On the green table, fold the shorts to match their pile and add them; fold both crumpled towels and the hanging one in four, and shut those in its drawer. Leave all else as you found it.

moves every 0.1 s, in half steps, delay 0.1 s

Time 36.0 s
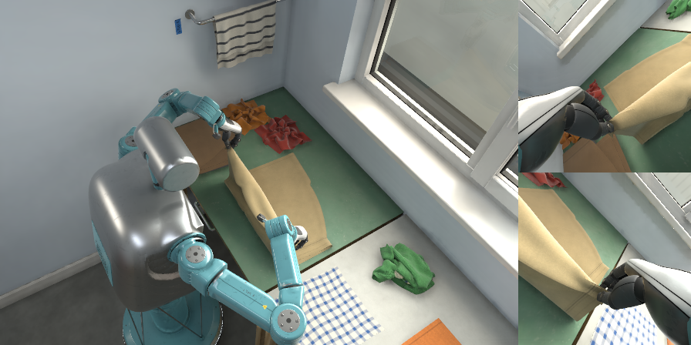C551 R540823424487599492584515553001t516550622i522567624m504566624e532776341 L483798516487599492417485447000t516456624i521442624m505443624e427783555

B512500500
B525499500
B532499500
B527500500
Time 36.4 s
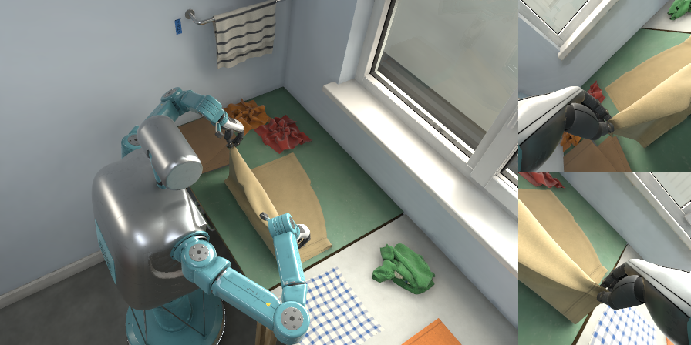C551 R546823428487599492584515553001t516550622i522567624m504566624e540776346 L489798520487599492417485447000t516456624i521442624m505443624e434783560

B513500500
hold
hold
hold
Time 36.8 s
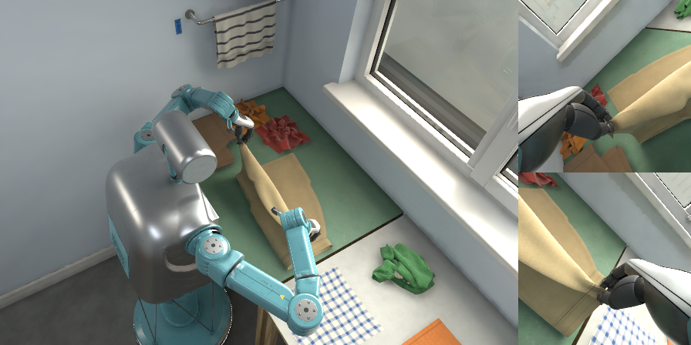C551 R551823430487599492584515553001t516550622i522567624m504566624e542776348 L493798523487599492417485447000t516456624i521442624m505443624e437783562

hold
hold
hold
hold
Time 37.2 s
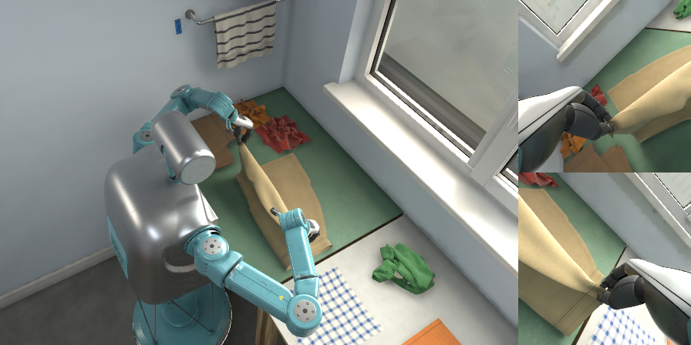C551 R551823430487599492584515553001t516550622i522567624m504566624e542776347 L493798523487599492417485447000t516456624i521442624m505443624e437783562

hold
hold
hold
hold
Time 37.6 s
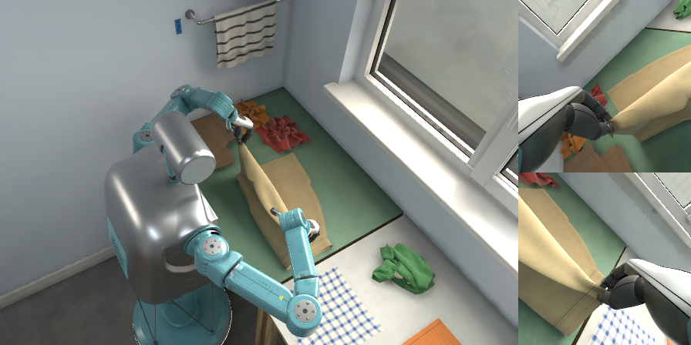C551 R551823430487599492584515553001t516550622i522567624m504566624e542776348 L493798523487599492417485447000t516456624i521442624m505443624e437783562

hold
hold
hold
hold
